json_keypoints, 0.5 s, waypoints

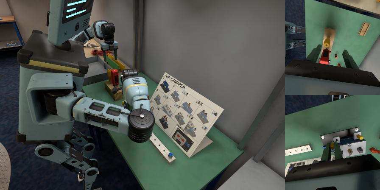R 364 -150 983, -2 -1 -100, -22 98 0, 12. L 346 259 1115, 0 0 -100, 98 21 0, 69. Base. Camera 165 -822 1578, 31 75 -58, 93 -36 3
{"right": {"points": [366.3, -149.1, 1103.2, 367.9, -165.2, 983.2, 360.9, -134.3, 983.1]}, "left": {"points": [346.9, 259.4, 1235.5, 390.2, 268.6, 1115.3, 302.8, 249.8, 1115.7]}, "base": [0.0, 0.0, 0.000]}

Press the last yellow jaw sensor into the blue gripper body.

{"right": {"points": [368.3, -132.5, 1089.2, 369.2, -141.3, 969.1, 365.0, -121.7, 969.3]}, "left": {"points": [347.0, 257.3, 1234.9, 389.7, 267.8, 1114.6, 302.2, 248.8, 1115.2]}, "base": [0.4, 0.7, -0.001]}
